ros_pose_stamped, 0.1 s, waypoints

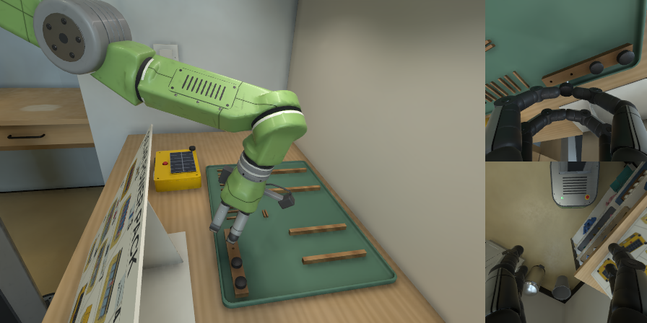R 378 -91 1058, 0 0 -100, 0 100 0, 126, tips 18 -74 147, 18 74 147, -18 74 147, -18 -74 147. L 462 453 861, -27 -15 -95, 48 -88 0, 15, tips 18 15 130, 18 -16 130, -18 -5 130, -18 6 130. Base. Camera 744 175 1237, -58 65 -49, 73 68 5
right_pose: {position: {x: 0.3776, y: -0.0914, z: 1.0576}, orientation: {x: 0.000, y: -1.000, z: 0.000, w: 0.001}}
right_gripper: {position: 0.1261}
right_thumb: {thumb_x: 0.0184, thumb_y: -0.0739, thumb_z: 0.1467}
right_index: {index_x: 0.0184, index_y: 0.0737, index_z: 0.1467}
right_middle: {middle_x: -0.0184, middle_y: 0.0737, middle_z: 0.1467}
right_ring: {ring_x: -0.0184, ring_y: -0.0737, ring_z: 0.1467}
left_pose: {position: {x: 0.4618, y: 0.4532, z: 0.8607}, orientation: {x: 0.957, y: 0.243, z: -0.150, w: 0.041}}
left_gripper: {position: 0.0153}
left_thumb: {thumb_x: 0.0184, thumb_y: 0.0152, thumb_z: 0.1305}
left_index: {index_x: 0.0184, index_y: -0.0161, index_z: 0.1301}
left_middle: {middle_x: -0.0184, middle_y: -0.0055, middle_z: 0.1302}
left_ring: {ring_x: -0.0184, ring_y: 0.0059, ring_z: 0.1300}
base: {forward: 0.0000, left: 0.0000, turn_left: 0.000}

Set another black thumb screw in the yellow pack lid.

right_pose: {position: {x: 0.3774, y: -0.0910, z: 1.0578}, orientation: {x: 0.000, y: -1.000, z: 0.000, w: 0.000}}
right_ring: {ring_x: -0.0184, ring_y: -0.0736, ring_z: 0.1467}
left_pose: {position: {x: 0.4527, y: 0.4849, z: 0.8721}, orientation: {x: 0.874, y: 0.458, z: -0.142, w: 0.077}}
left_gripper: {position: 0.0009}
left_thumb: {thumb_x: 0.0184, thumb_y: 0.0078, thumb_z: 0.1266}
left_index: {index_x: 0.0184, index_y: -0.0045, index_z: 0.1244}
left_middle: {middle_x: -0.0184, middle_y: 0.0054, middle_z: 0.1234}
left_ring: {ring_x: -0.0184, ring_y: -0.0048, ring_z: 0.1237}
base: {forward: 0.0000, left: 0.0001, turn_left: 0.000}
